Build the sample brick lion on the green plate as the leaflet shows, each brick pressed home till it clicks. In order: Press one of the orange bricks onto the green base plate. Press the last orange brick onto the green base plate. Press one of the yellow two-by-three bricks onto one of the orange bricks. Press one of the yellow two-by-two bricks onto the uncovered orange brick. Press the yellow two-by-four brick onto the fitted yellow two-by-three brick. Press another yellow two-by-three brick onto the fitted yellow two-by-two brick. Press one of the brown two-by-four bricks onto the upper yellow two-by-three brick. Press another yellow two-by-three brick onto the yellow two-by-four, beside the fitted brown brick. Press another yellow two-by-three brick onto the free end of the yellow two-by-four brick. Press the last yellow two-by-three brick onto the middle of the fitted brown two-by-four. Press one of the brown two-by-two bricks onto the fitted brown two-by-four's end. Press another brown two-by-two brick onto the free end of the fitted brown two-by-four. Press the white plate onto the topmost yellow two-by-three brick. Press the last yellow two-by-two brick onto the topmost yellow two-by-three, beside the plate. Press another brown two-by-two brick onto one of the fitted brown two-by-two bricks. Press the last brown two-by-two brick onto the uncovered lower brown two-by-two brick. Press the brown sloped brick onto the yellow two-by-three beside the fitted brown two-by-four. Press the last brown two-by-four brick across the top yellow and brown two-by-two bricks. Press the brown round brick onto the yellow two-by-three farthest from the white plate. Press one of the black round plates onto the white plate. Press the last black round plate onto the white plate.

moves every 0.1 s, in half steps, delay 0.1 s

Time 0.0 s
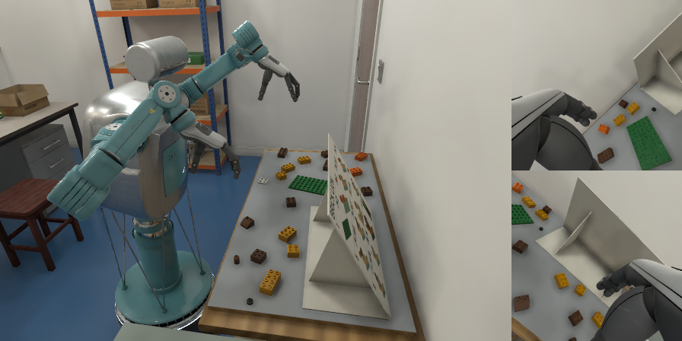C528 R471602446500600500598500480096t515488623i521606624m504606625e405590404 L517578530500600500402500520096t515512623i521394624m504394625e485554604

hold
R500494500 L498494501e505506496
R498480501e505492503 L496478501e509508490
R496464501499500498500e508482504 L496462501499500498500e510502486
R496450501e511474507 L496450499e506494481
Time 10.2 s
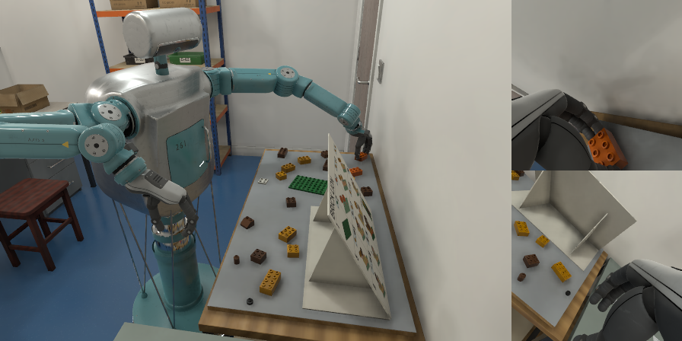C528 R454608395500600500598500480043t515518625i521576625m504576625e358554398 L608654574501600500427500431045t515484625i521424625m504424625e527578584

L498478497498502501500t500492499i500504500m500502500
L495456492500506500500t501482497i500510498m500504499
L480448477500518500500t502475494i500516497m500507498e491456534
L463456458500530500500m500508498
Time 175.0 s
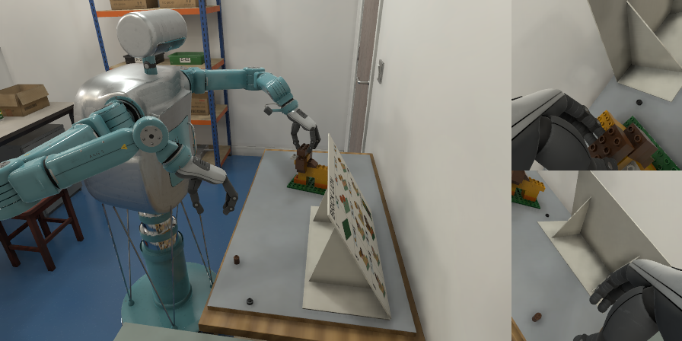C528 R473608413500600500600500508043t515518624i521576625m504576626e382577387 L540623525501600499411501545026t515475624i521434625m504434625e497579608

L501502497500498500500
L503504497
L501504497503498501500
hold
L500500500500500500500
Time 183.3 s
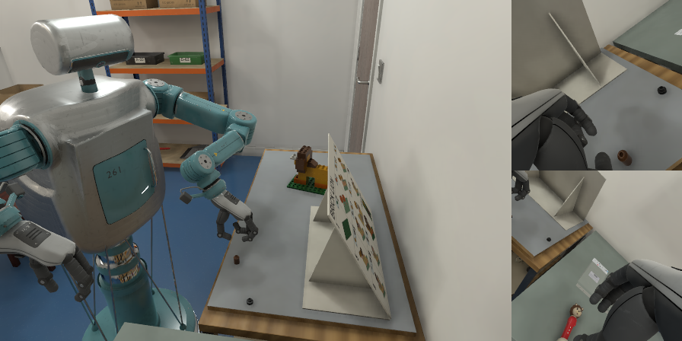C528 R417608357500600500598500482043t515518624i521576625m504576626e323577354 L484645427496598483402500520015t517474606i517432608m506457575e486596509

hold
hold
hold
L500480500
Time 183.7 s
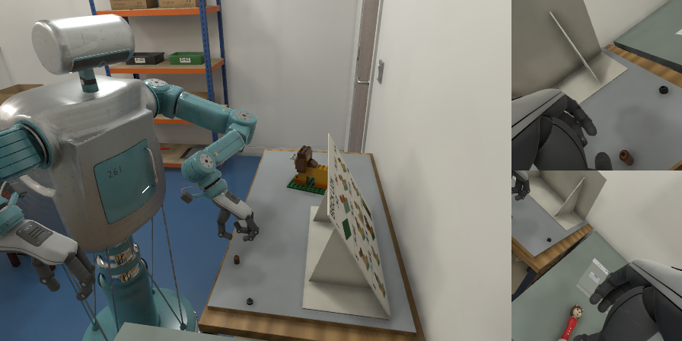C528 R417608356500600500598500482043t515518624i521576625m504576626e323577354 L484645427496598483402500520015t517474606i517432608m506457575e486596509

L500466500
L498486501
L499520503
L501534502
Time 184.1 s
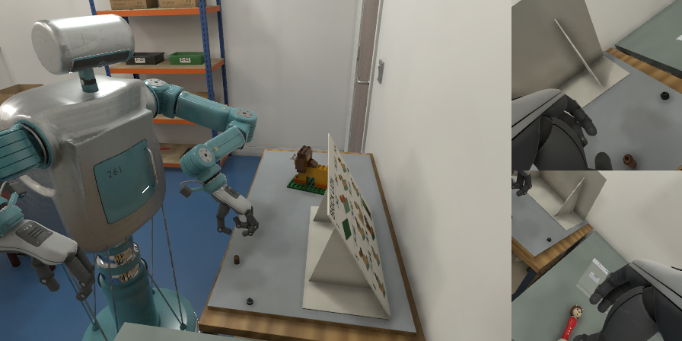C528 R417608356500600500598500482043t515518624i521576625m504576626e322577354 L484641427496598483402500520015t517474606i517432608m506457575e486595509

L500534500
L500520500
hold
L500502500
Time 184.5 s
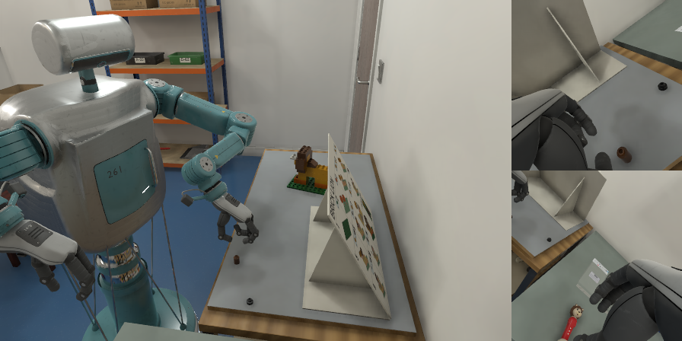C528 R417608356500600500598500482043t515518624i521576625m504576626e322577354 L484647427496599483402500520015t517474606i517432608m506457575e485598510

hold
L500500500
hold
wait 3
L498514489
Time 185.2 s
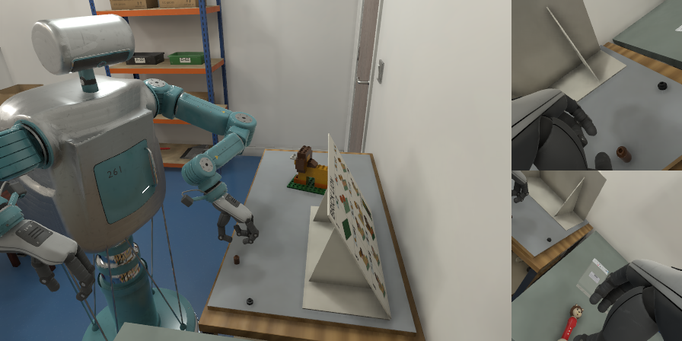C528 R417608356500600500598500482043t515518624i521576625m504576626e322577354 L484647427496598483402500520015t517474606i517432608m506457575e485598510

L497532481
L496544483500502500500e490516485
L498546489e491516494
L500540496e492516498
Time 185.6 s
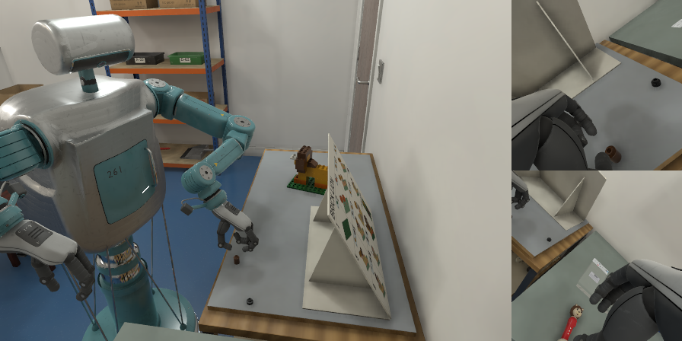C528 R417608356500600500598500482043t515518624i521576625m504576626e322577354 L483655424496599483402500521015t517474606i517432608m506457575e483601507

L499530498t500497500i500503500e493514500
L498518501t501495500i501505500e498508501
Li501505500
Li500505500
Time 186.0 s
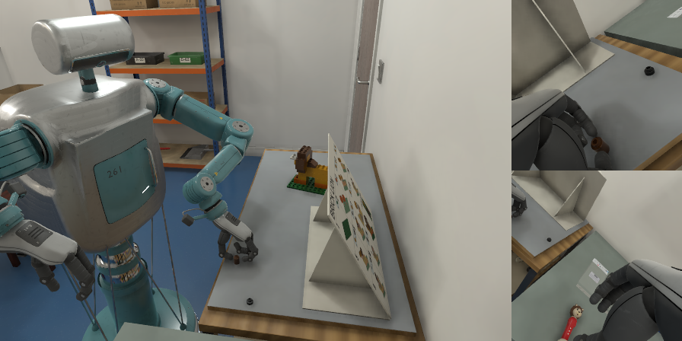C528 R417608356500600500598500482043t515518624i521576625m504576626e322577354 L483660424496598483402500521010t517471607i518435608m506457575e483603507

Li500505500
Lt500499500i501505500
Lt500498500i501505500
Lt500497500i501505500
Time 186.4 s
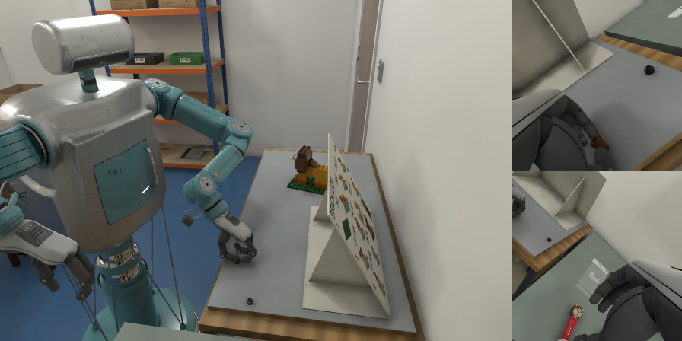C528 R417608356500600500598500482043t515518624i521576625m504576626e322577354 L483659424496598483402500521005t518469607i519441608m506457574e483603507

Lt500499499i500501499m500500499
Lt500497498i500503497m500500497
Lt500496497i500504496
Li501504498m500500497
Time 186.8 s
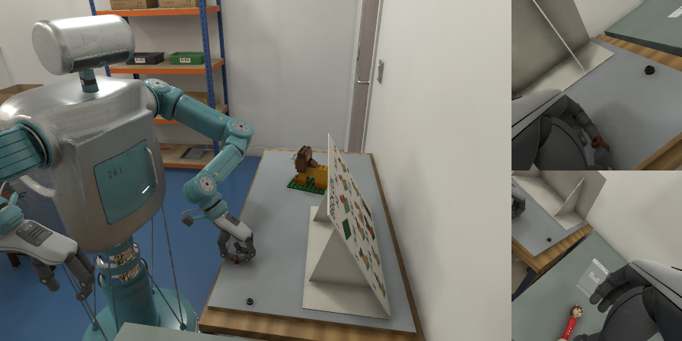C528 R417608356500600500598500482043t515518624i521576625m504576626e322577354 L483659424496598483402500521004t518467606i518441608m506457572e483603507

L500496500t500496498i501506498m500500497
L502472506m500500497
L505446516m500500497
L509426537500502500500
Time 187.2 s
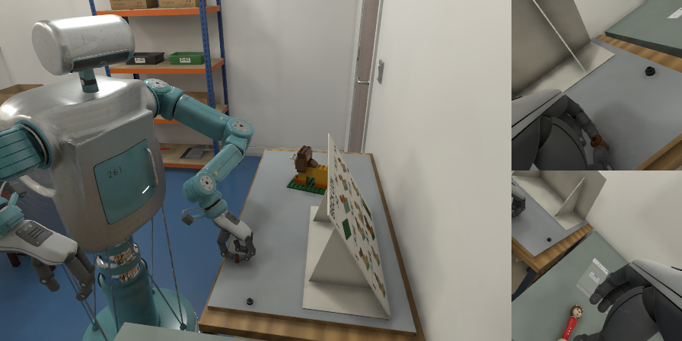C528 R417608356500600500598500482043t515518624i521576625m504576626e322577354 L483655425496598483402500521003t518467606i518441608m506457569e484601508

L511416557500504500500m500500497e528452558
L514412574500506500500e527446575
L516410585500506500500m500500497e522446586
L517410589500506500500e514446593
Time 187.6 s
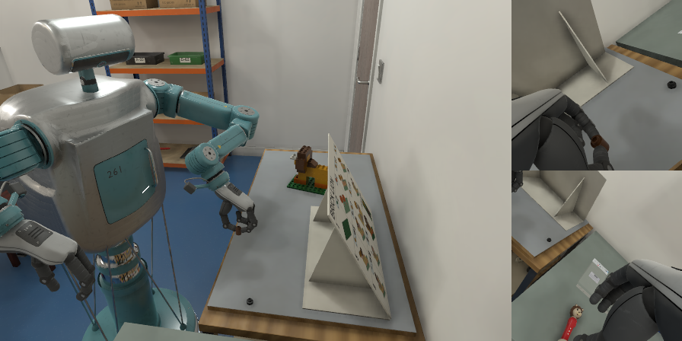C528 R417608356501600500598500482043t515518624i521576625m504576626e322577354 L486638438496598483403500524003t518467606i518441608m506456566e489590524

L517408589501506502500
L517408589503506501500m500499498
L517410589503506501500
L522414590501506502500
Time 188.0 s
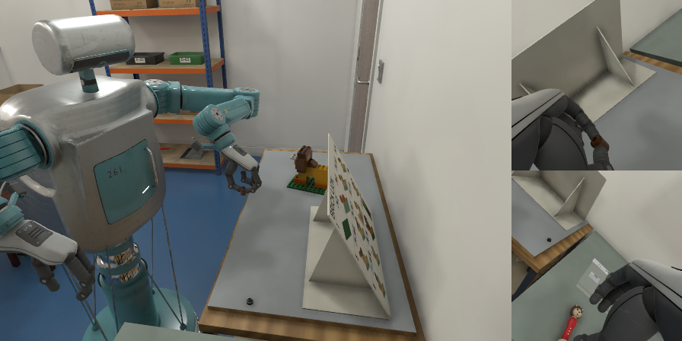C528 R417608356501600500598499482043t515518624i521576625m504576626e322577354 L489618457496598483404501528003t518467606i518441608m506456563e489579544

L532420591501506502500
L552444593500506500500e452468607
L574472590500506500500
L591502579500504500500
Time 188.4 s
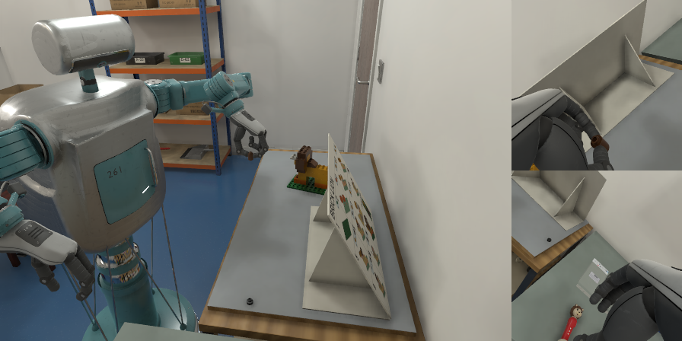C528 R417608356501600500598499482043t515518624i521576625m504576626e322577354 L498604476495598483405500533004t518467606i518441608m506455563e480573567

L601528569500504500500
L604540562500506500500
L605544561500506500500
L605544561502506499500
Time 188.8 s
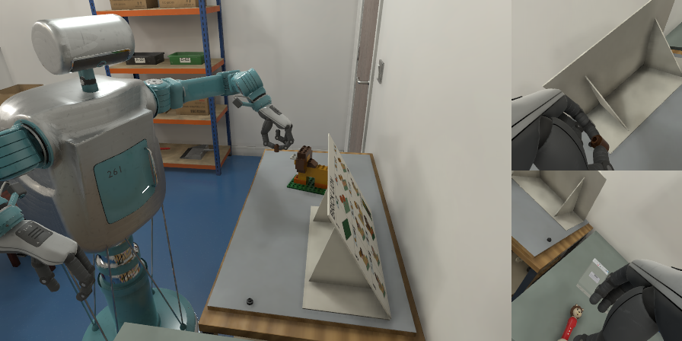C528 R417608356500600500598500482043t515518624i521576625m504576626e322577354 L520609491493598483407500536004t518467606i518441608m506455563e473576575

L604546559502506499500
L604546559501506497500
L603544558499506498500
L599544555e522510472
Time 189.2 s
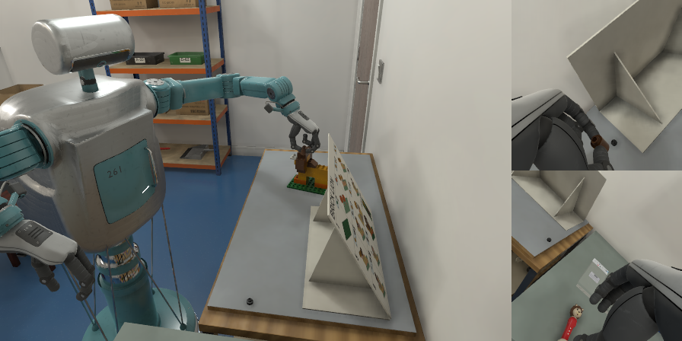C528 R417608356500600500598500482043t515518624i521576625m504576626e322577354 L545620505492598484409500541004t518467606i518441608m506455563e474579574

L593544552502504499500
L579544542502504499500
L561546532502504499500
L539546520
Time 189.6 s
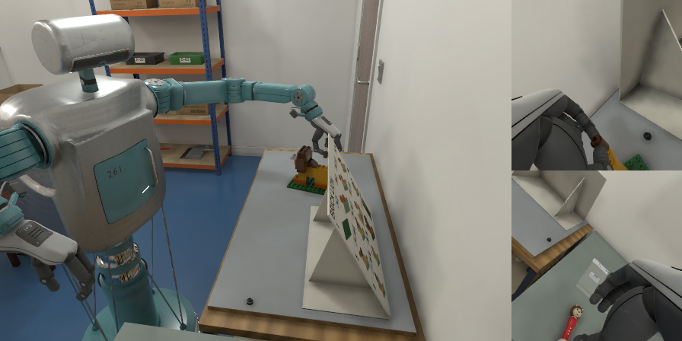C528 R417608356500600500598500482043t515518624i521576625m504576626e322577354 L562630515492598484410499544004t518467606i518441608m506455563e480582565

L521542510501502497500
L509526504
L502510499500500500500
hold
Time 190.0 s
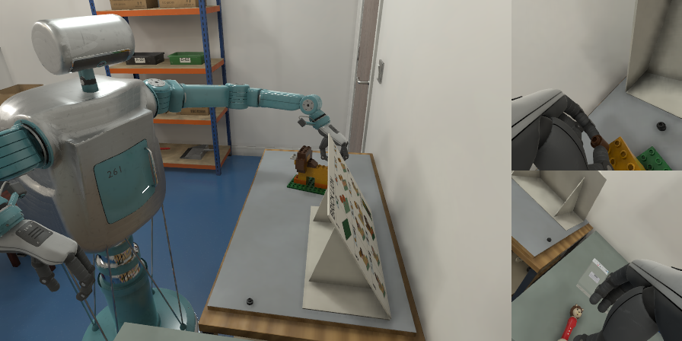C528 R417608356500600500598500482043t515518624i521576625m504576626e322577354 L565635516493598484410500544004t518467606i518441608m506455563e481585563

hold
L502506499499500498500
L503512501495500496500
hold
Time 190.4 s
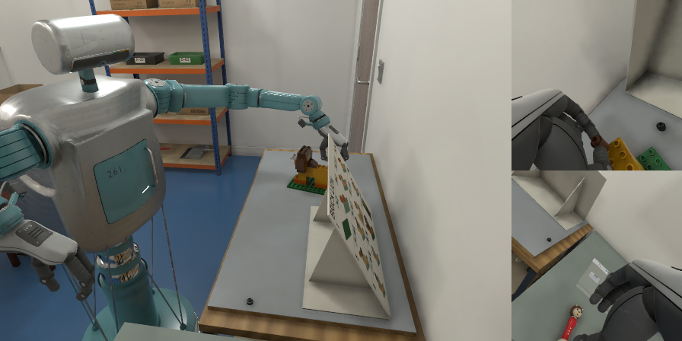C528 R417608356500600500598500482043t515518624i521576625m504576626e322577354 L565637516493598483410502544004t518467606i518441608m506455563e481586563

hold
hold
hold
L500500500498500501500
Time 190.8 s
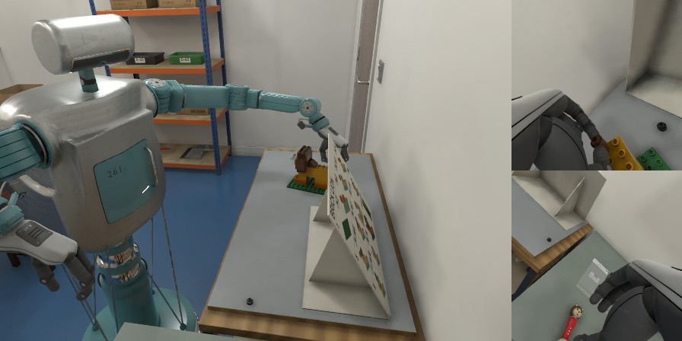C528 R417608356500600500598500482043t515518624i521576625m504576626e322577354 L565637516494598482410502544004t518467606i518441608m506455563e480586563

L502502499497500499500
L501502497497500499500
hold
hold
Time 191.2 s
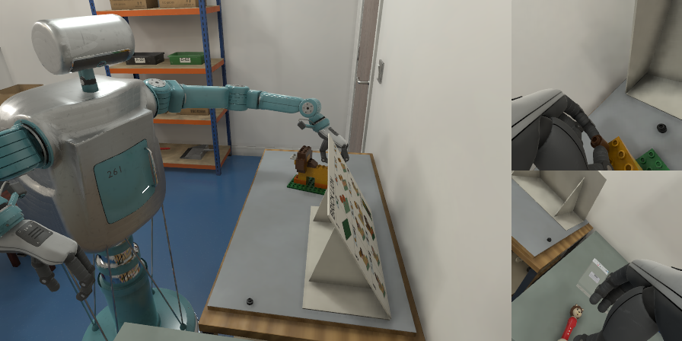C528 R417608356500600500598500482043t515518624i521576625m504576626e322577354 L565637516494598481410503544004t518467606i518441608m506455563e480586563

Lt501497499i501506497
hold
hold
hold
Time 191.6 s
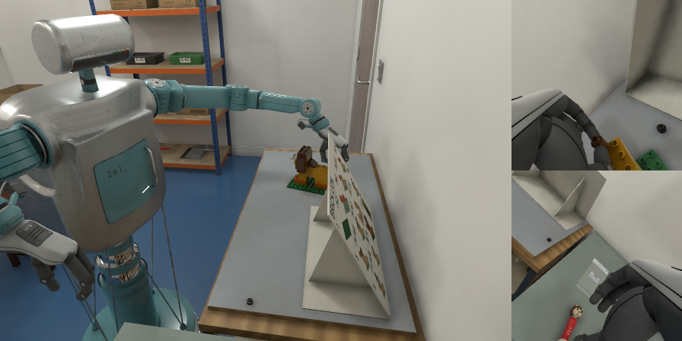C528 R417608356500600500598500482043t515518624i521576625m504576626e322577354 L565637516494598481410503544004t518467606i518441608m506455563e480586563

L499500503
hold
hold
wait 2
L500506500
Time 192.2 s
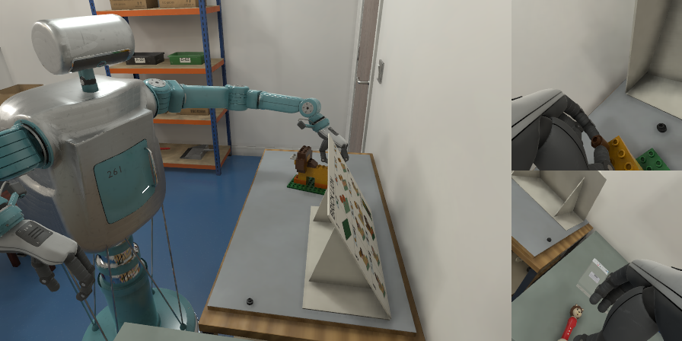C528 R417608356500600500598500482043t515518624i521576625m504576626e322577354 L565637516494598481410503544004t518467607i518441608m506455563e480586563

L500510500
L500508500
L500506500
hold
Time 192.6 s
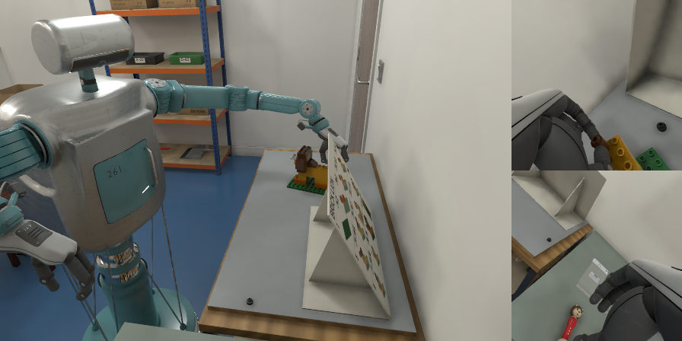C528 R417608356500600500598500482043t515518624i521576625m504576626e322577354 L565638516494598480410503544004t519467606i518441608m506455563e480587563

hold
L500508500
L500510500
L500510500
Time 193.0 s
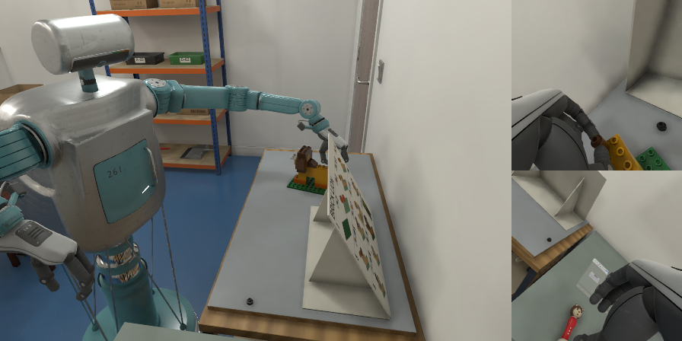C528 R417608356500600500598500482043t515518624i521576625m504576626e322577354 L565639516494598480410503544004t519467606i518442608m506455563e480587563

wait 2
L500504500
L500502500t499497499i501505498
L500500500t500499499i500502499
L500498500t500501500i500499500
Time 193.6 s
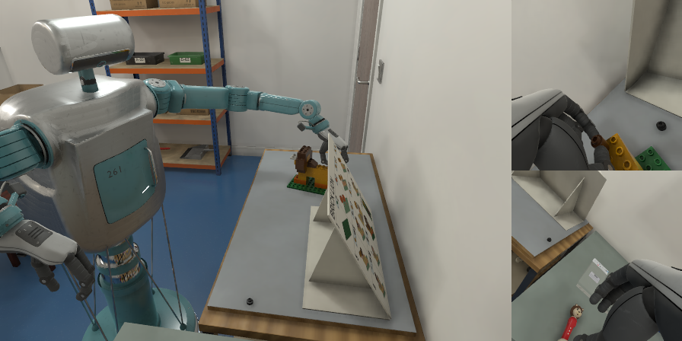C528 R417608356500600500598500482043t515518624i521576625m504576626e322577354 L565639516494598481410503544004t519467606i518441608m506455563e480587563

L500496500t500502500
L500492500t500503500i500498499
L500470500t500503500i500498499
L496444500i500498500
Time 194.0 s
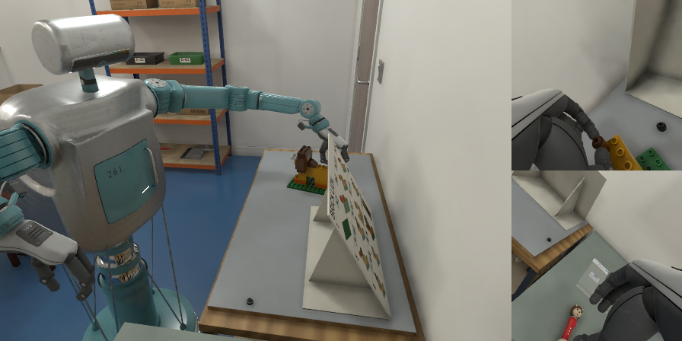C528 R417608356500600500598500482043t515518624i521576625m504576626e322577354 L565636516494598481410503544008t519470606i518439607m506455563e480586563

L480424498500502500500t499505500i499493500m500501504
L458418494500504500500t499503500m500501506
L425434491501506502500m500500507e461468558
L396458490501506502500m500500506e445468573
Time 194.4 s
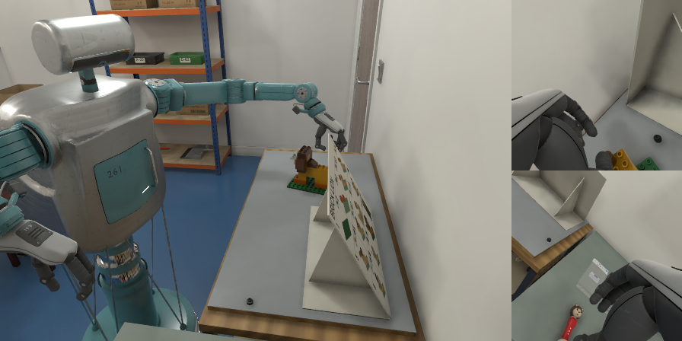C528 R417608356500600500598500482043t515518624i521576625m504576626e322577354 L556621515494598481411503546015t518474606i517432608m506456568e476580572

L381482488m500500505
L376496484499504503500m500500504
L378502473499506503500
L386502459499506503500
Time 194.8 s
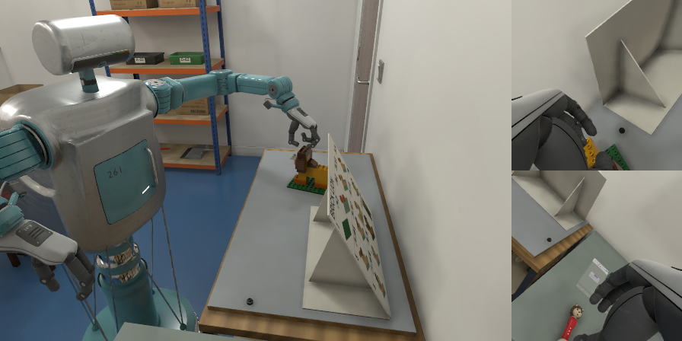C528 R417608356500600500598500482043t515518624i521576625m504576626e323577354 L531618512493598482413503549015t518474606i517432608m506456574e463575585

L404502431501506502500
L425502408501506502500
L451502389499506503500
L469500380499506503500
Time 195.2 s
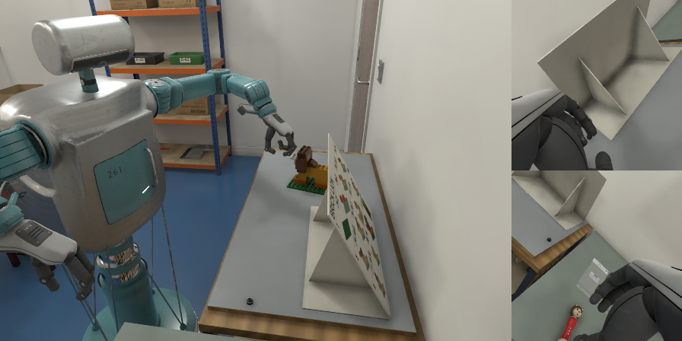C528 R417608356500600500598500482043t515518624i521576625m504576626e323577354 L514618494492598483415502552015t518474606i517432608m506456574e467577582

L475500376500506500500e575520414
L478500376500506500500e570516405
L479500378500506500500e564516395
L477502379500506500500e555516389
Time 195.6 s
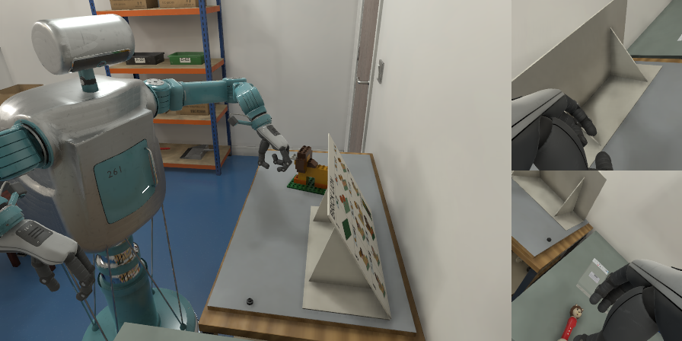C528 R417608356500600500598500482043t515518624i521576625m504576626e322577354 L508618464490598484417501556015t518474606i517432608m506456574e482581561

L476500377500504500500e546510386
L478498376500504500500e536504382
L478500376500506500500e526502381
L479500378500506500500
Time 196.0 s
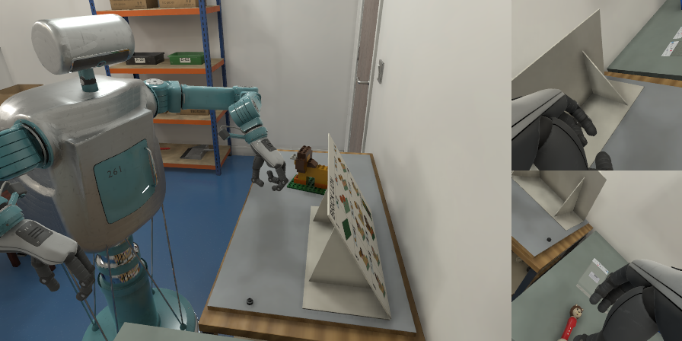C528 R417608356500600500598500482043t515518624i521576625m504576626e322577354 L503618438489598485420500560015t518474606i517432608m506456574e490582536

L477500379
L476500377499504498500
L476500377499506498500
L477502379500506500500e475490383
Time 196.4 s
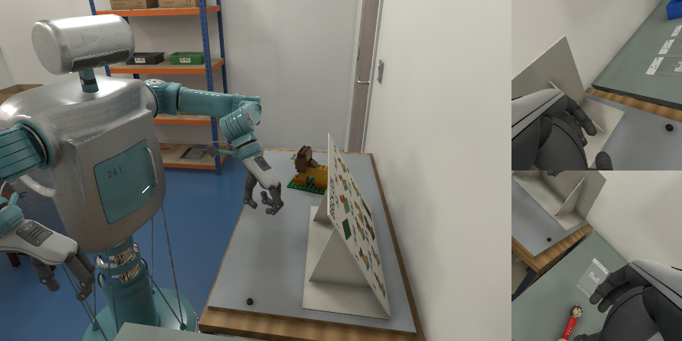C528 R417608356500600500598500482043t515518624i521576625m504576626e322577354 L499618415489598486421500562015t518474606i517432608m506456574e489583510

L480512383500506500500e467492388
L481530396499504498500e460504404
L488564429499504498500
L495592465499504498500
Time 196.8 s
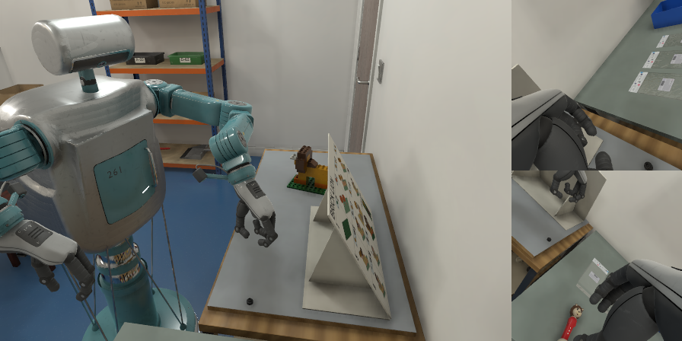C528 R417608356500600500598500482043t515518624i521576625m504576626e322577354 L495625394489598487424500565015t518474606i517432608m506456574e481583490

L500596488499504498500
L502584499500504500500
L501568502
L501554502
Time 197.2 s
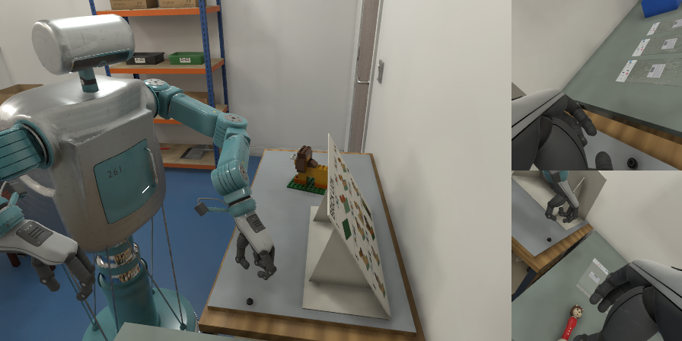C528 R417608356500600500598500482043t515518624i521576625m504576626e322577354 L495643392488599488425499566015t518474606i517432608m506456574e478593488

L500530500
hold
hold
hold
L495516492e495502492
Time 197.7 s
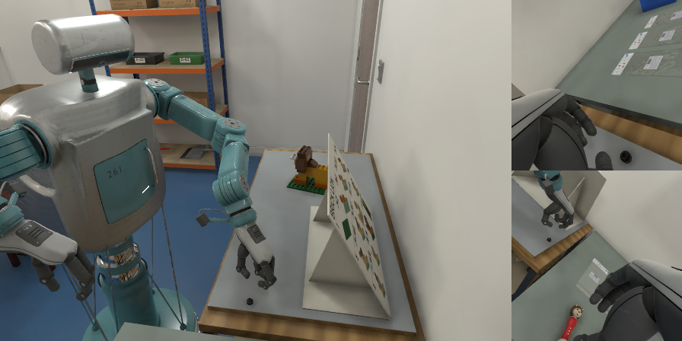C528 R417608356500600500598500482043t515518624i521576625m504576626e322577354 L495647392488599487425500566015t518474606i517432608m506456574e478595488

L489534483e486508483
L490544485499502498500e483518485
L495546492e485522491
L499540498e487518494
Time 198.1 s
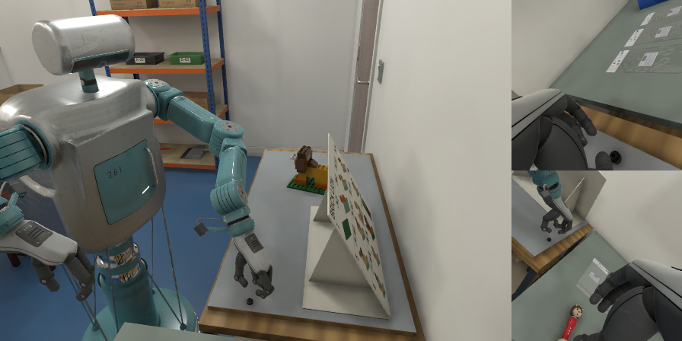C528 R417608356500600500598500482043t515518624i521576625m504576626e322577354 L493654390489599487426500567015t518474606i517432608m506456574e474598485

L499532498t500497500i500503500
L499516498t500495500i501505500
hold
L501500502t500497500i501505500
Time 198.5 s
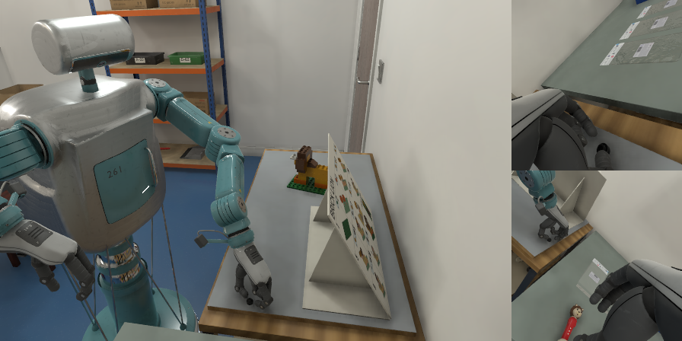C528 R417608356500600500598500482043t515518624i521576625m504576626e322577354 L493659389489599487426500567009t518470607i518436608m506456574e473600484

Li500505500
Lt500499500i500505500
Lt500498500i500505500
Lt500497500i501505500
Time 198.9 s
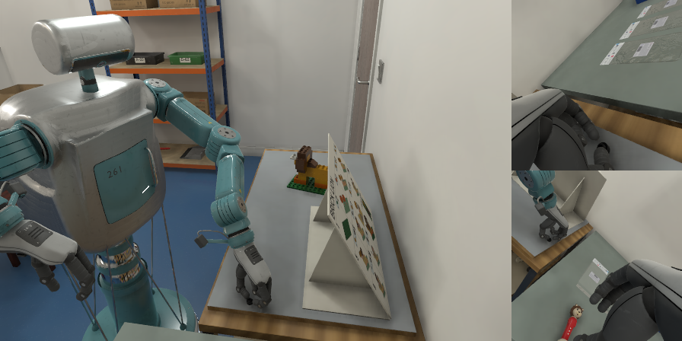C528 R417608356500600500598500482043t515518624i521576625m504576626e322577354 L493659390489599487426501567005t518468607i518441608m506456574e473600485

Lt500496500i501505500
Lt500496500i501505500
Li500505500
Lt500501499i500501499
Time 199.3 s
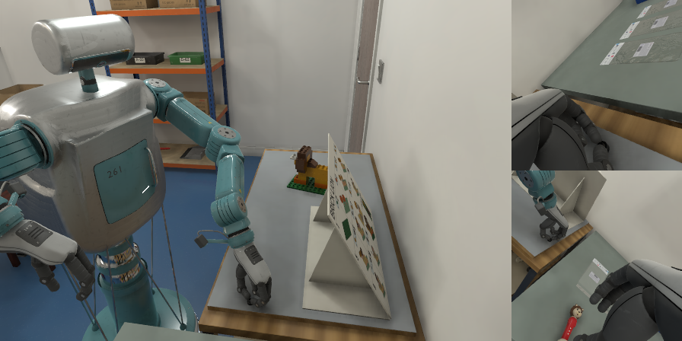C528 R417608356500600500598500482043t515518624i521576625m504576626e322577354 L493659390489599487426501567000t518465607i519446609m506456574e473600485

Lt500498497i500503497m500500498
Lt501496497i501504497m500500497
Li501503498m500500497
Li501504498m500500497
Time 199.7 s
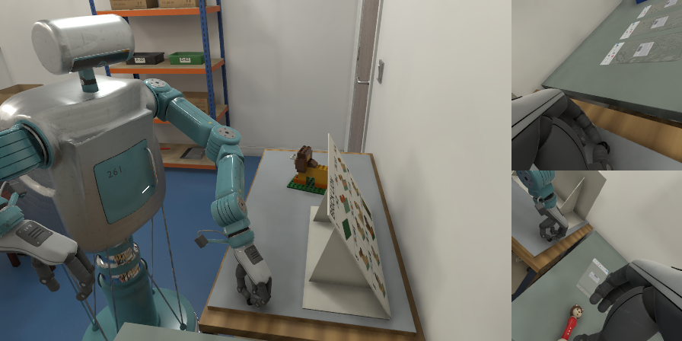C528 R417608356500600500598500482043t515518624i521576625m504576626e322577354 L493659390489599487426500567000t518466606i519446608m506456572e473600485

L500496500m500500497
L503478508498498501500m500500497
L507456522498492501500m500500497
L514450548500482500500
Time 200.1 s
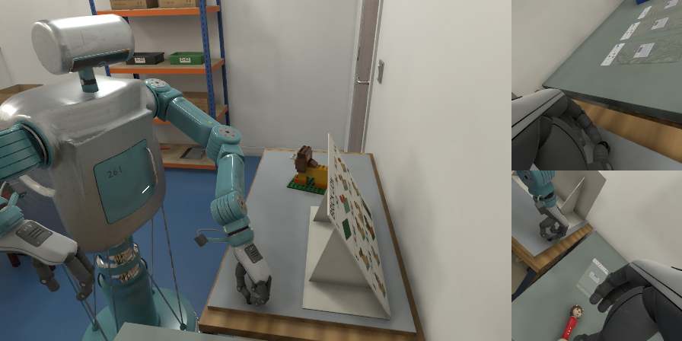C528 R417608356500600500598500482043t515518624i521576625m504576626e322577354 L494655392489598486424501565000t518466606i519446608m506456568e476599487

L521456574502470499500m500500497
L527462594501462502500e541488576
L530466607501458502500m500500497e537488581
L532470613501458502500e529490583
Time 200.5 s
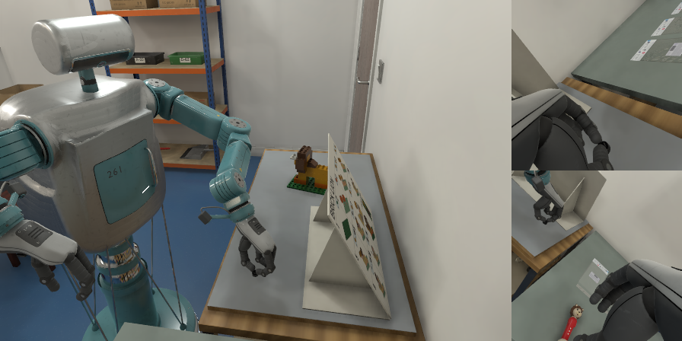C528 R417608356500600500598500482043t515518624i521576625m504576626e322577354 L498647407492598484412501547000t518466606i519446608m506456565e484596503

L532470613500458500500e523492580
L532470613501456502500t500496498m500499499e518490576
L532470613503456501500e513490572
L532470613503456501500e509488573
